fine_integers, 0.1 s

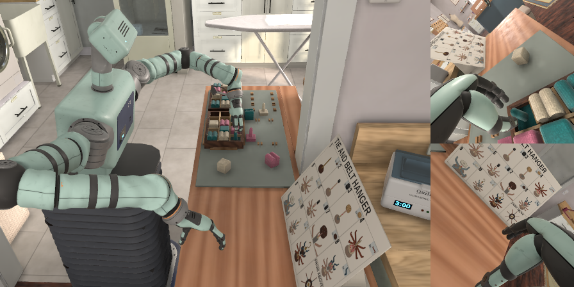R 416 -418 144, 0 0 -100, 100 0 0, 81, tips 13 -10 103, 18 89 104, 3 90 105. L 480 209 89, -1 -1 -100, -34 94 -1, 25, tips 12 -20 105, 18 -59 105, 4 -58 105. Base. Camera 516 -1000 849, -8 82 -57, 100 8 -3
41560,-41768,14437,-22199,-22207,30,8060,1260,-1034,10330,1783,8898,10428,339,8963,10528,48032,20850,8945,5459,-30873,99,2541,1220,-2037,10461,1822,-5866,10529,371,-5811,10494,0,0,0

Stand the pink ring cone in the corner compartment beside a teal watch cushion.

41549,-41805,14421,-22198,-22208,40,8060,1258,-1031,10331,1784,8896,10429,337,8961,10529,50198,22203,10551,5267,-30910,77,2750,1224,-1902,10463,1821,-5980,10528,372,-5924,10493,8,7,0
